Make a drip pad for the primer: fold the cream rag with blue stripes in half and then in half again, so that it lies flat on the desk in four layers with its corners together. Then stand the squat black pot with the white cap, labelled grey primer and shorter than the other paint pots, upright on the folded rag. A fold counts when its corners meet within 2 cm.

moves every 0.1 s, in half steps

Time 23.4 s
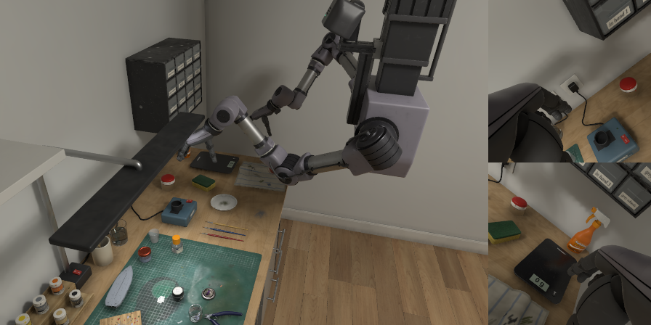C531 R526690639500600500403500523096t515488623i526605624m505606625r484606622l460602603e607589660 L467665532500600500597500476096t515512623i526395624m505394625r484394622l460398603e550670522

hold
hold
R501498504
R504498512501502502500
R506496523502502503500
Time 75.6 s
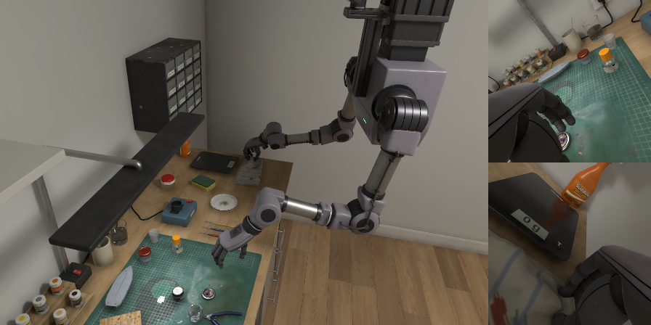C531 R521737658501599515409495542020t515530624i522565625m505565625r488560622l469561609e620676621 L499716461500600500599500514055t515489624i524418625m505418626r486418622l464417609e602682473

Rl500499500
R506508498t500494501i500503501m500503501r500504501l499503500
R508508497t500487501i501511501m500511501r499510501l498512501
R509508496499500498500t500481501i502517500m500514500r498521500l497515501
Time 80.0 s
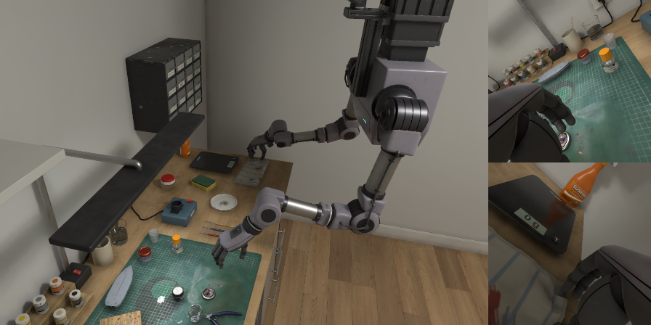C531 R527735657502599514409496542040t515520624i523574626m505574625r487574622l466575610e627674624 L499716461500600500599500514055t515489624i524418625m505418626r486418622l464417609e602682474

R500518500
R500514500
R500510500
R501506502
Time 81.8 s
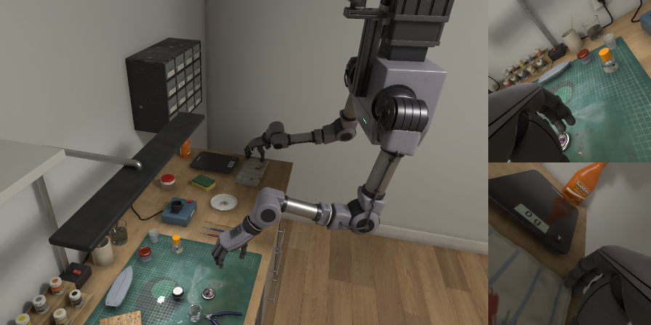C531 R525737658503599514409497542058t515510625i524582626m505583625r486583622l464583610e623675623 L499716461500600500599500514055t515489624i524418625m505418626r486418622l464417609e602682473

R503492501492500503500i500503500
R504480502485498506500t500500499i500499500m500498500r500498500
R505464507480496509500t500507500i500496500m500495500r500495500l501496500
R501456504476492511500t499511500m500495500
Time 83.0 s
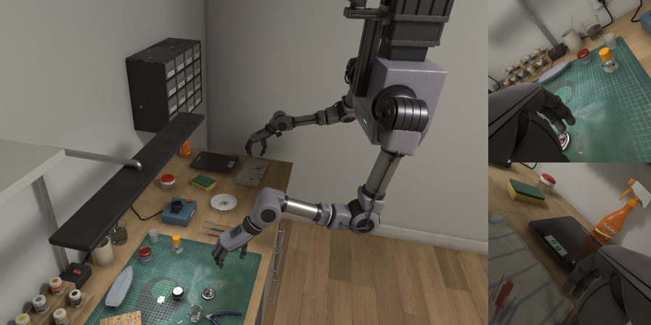C531 R526729656495600498400495492040t515519624i523574626m505575625r487575622l466576610e629661643 L499716461500600500599500514055t515489624i524418625m505418626r486418622l464417609e602682473

R501500494502462499500
R501500494500464500500
R501500494500464500500
R501500494501462502500
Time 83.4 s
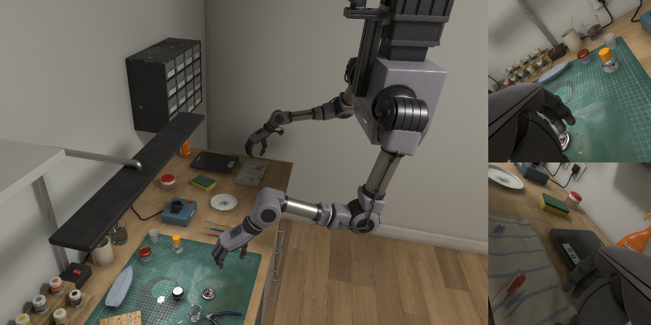C531 R526729655496600497406495466040t515519624i523574626m505575625r487575622l466575610e626658647 L499716461500600500599500514055t515489624i524418625m505418626r486418622l464417609e602682473

R501500494501462502500
R501500494503462501500
R501500494502464499500
R501500494500462500500
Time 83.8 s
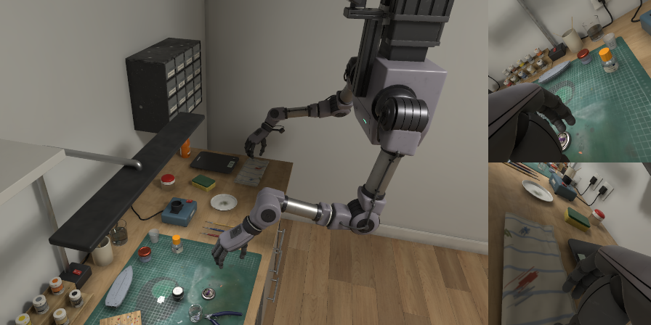C531 R526729653496600498419495442040t515519624i523574626m505575625r487575622l466575610e621657649 L499716461500600500599500514055t515489624i524418625m505418626r486418622l464417609e602682474

R501498494501462502500
R501498494501462502500
R503500493500462500500
R501500494500464500500
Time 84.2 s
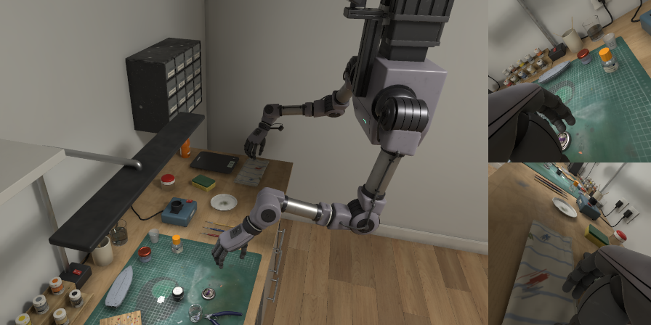C531 R526729652495600497438495422040t515519624i523574626m505575625r487575622l466575610e614657649 L499716461500600500599500514055t515489624i524418625m505418626r486418622l464417609e602682474

R501500494503464501500
R501500494503462501500
R501500494502464499500
R501500494502468499500
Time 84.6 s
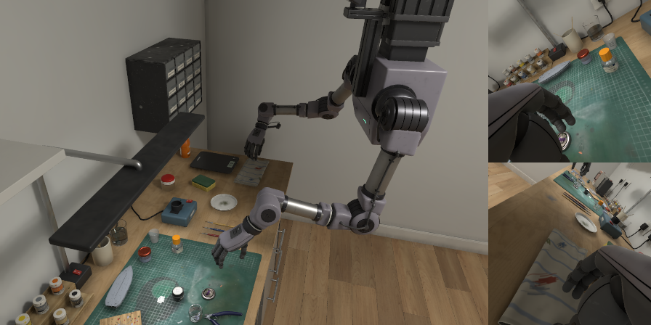C531 R527729651496600497460496408040t515519624i523574626m505575625r487575622l466575610e607659646 L499716461500600500599500514055t515489624i524418625m505418626r486418622l464417609e602682474

R502500496500476500500
R501500497500482500500
hold
hold
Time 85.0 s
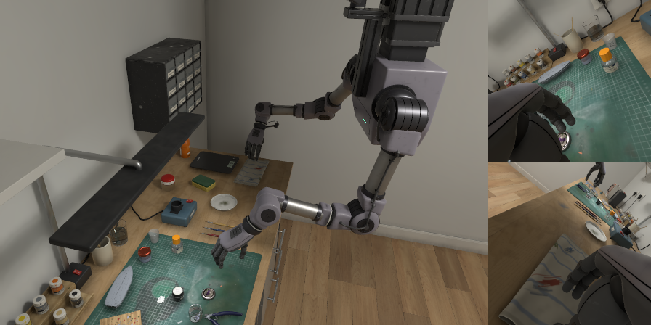C531 R527729650496600497470496405040t515519624i523574626m505575625r487575622l466575610e603659644 L499716461500600500599500514055t515489624i524418625m505418626r486418622l464417609e602682474

hold
R500502500
R500508500
R501514502501498502500
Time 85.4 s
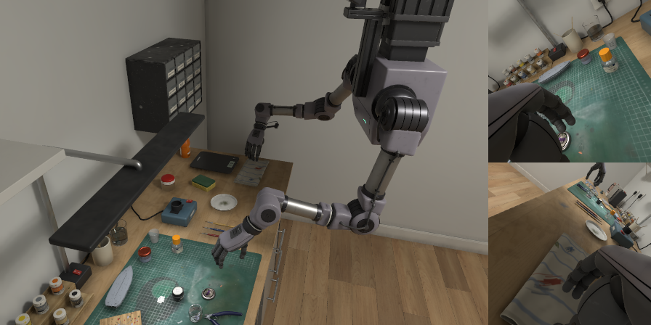C531 R527730650496600497470496405040t515519624i523574626m505575625r487575622l466575610e603660644 L499716461500600500599500514055t515489624i524418625m505418626r486418622l464417609e602682473

R501520502
R501524502
R500526500502500499500
R501524502
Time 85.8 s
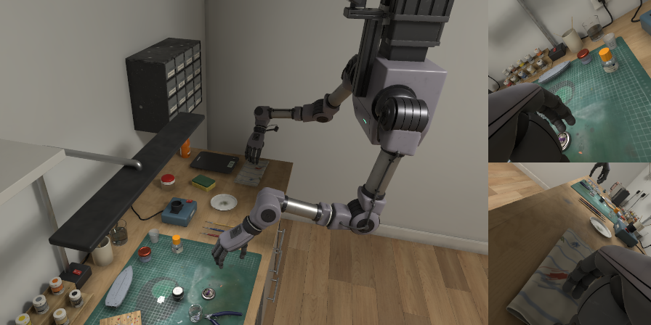C531 R527735651496600498471497404040t515519624i523574626m505575625r487575622l466575610e601661642 L499716461500600500599500514055t515489624i524418625m505418626r486418622l464417609e602682474

R500520500
R500516500
R500512500
hold
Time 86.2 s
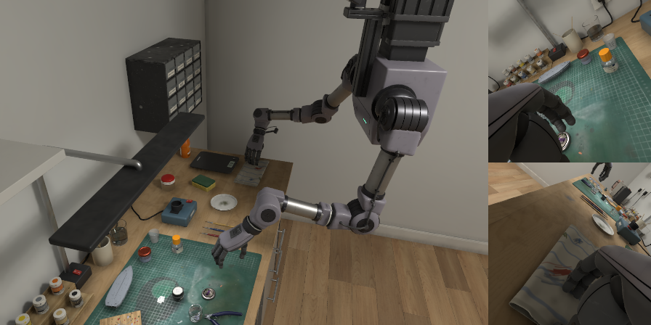C531 R527737651496600499471498404039t516520624i523574626m505575625r487575622l466575610e599662640 L499716461500600500599500514055t515489624i524418625m505418626r486418622l464417609e602681474

hold
Rt499499501
R502504499
Rt498498501
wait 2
R501506494t499503500i500496500m500497500r500496500l500498500
R500506493496500501500t499504500i499495500m500495500r500495500l501496500
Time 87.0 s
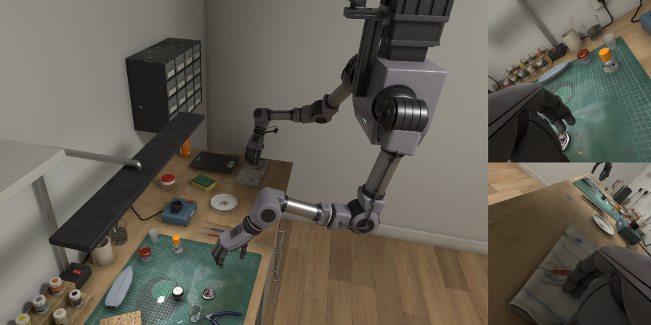C531 R527737651496600499471498404038t515520625i523572626m505573625r487573622l466574610e599662640 L499716461500600500599500514055t515489624i524418625m505418626r486418622l464417609e602682473

R499506491t499505500i499495500m500495500r500495500
R499506491t500505500i499494500m500495500r500494500l501496500
R500506490496498501500t500505500i499494500m500495500r500494500l501496500
R500506490t501505500i499494500m500495500r501494500l501496500
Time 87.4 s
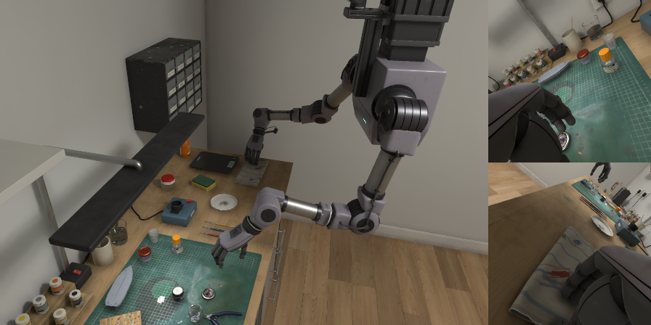C531 R526737650496600497471496404028t514523625i522565626m505567625r488565622l467569610e598662640 L499716461500600500599500514055t515489624i524418625m505418626r486418622l464417609e602682474

R499506488496500501500t501506500i499494500m500495500r501494500l501495500
R501506487496500501500t501506500i499494500m500495500r501494500l501494500
R502508489496500501500t501506500i499494500m500495500r501494500l501494500
R500508490496500501500t501507500i499494500m500495500r501494500l501494500
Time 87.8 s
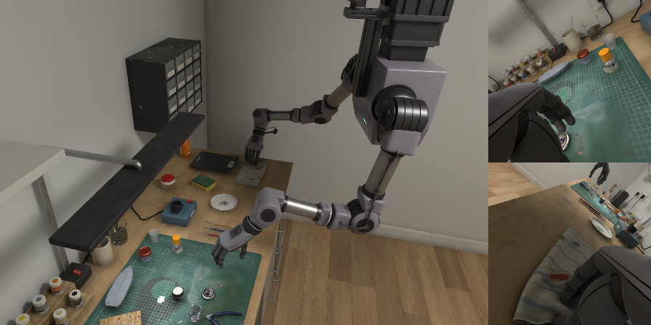C531 R526737649495600496471495404017t514528625i521558626m505560625r488558622l469562610e598662640 L499716461500600500599500514055t515489624i524418625m505418626r486418622l464417609e602682473

R500506490t501507500i499494500m500495500r501494500l501493500
R502508489496500501500t500507500i499493500m500495500r501494500l501494500
R502508489t500507499i499493499m500495500r501494499l501493499
R500506490496500501500t501503499i499493498m500495500r501494499l501493499
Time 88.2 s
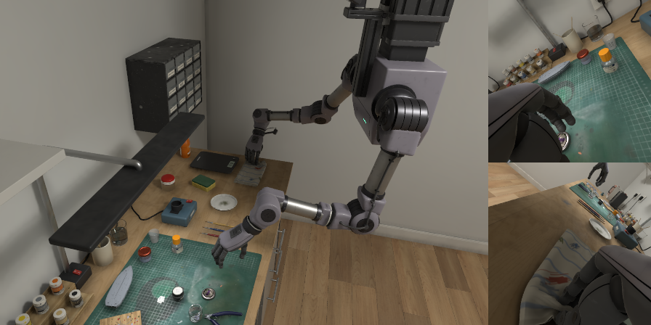C531 R525737648495600495471493404004t514534625i521551626m505554626r489551622l470554609e598662639 L499716461500600500599500514055t515489624i524418625m505418626r486418622l464417609e602682473

R500508490m500495499r500495500l501494500
Rm500494500l501496500
Rm500495500l501497500
R504504495i500501500m500499500
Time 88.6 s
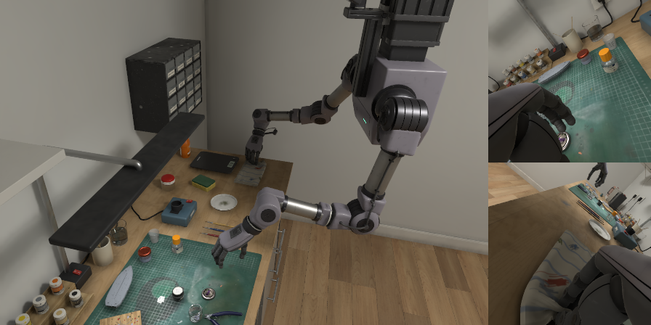C531 R525737647494600494472493404002t515532625i521549625m505549626r489547622l472549609e598662639 L499716461500600500599500514055t515489624i524418625m505418626r486418622l464417609e602682473

R502488492499500498500t502515496i499494498m500498498
R499466488502500496500t503526491i499488495m500495496
R495438482510500493500t504532486i499482492m500492495
R493424476518500490500
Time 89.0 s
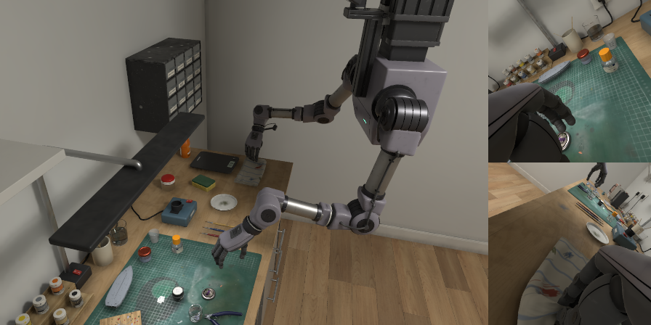C531 R525728644498600499471498404000t515537624i521550626m505549625r489547622l472548609e602662641 L499716461500600500599500514055t515489624i524418625m505418626r486418622l464417609e602682473

R489430466524500489500t504530486
R488448462529500490500i498481491m500492496
R488468455532500490500t504531486
R489484452532500490500m500491496
